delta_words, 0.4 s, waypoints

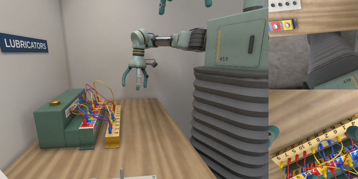R 2 165 779, -12 99 -9, -77 -15 -62, 115, tips 0 -67 147, 57 33 147, -56 33 147. L 136 -134 492, 0 100 0, -48 0 88, 142, tips 0 82 147, 71 -41 147, -71 -41 147. Base. Camera 384, -1 23 97, 100 3 0

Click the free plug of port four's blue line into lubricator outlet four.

R right 17 down 49 away 35 tipnear 7 ccw 11 tipleft 7 open 27t500485500i515509499m485509499 L near 1 tipaway 0 B500500500
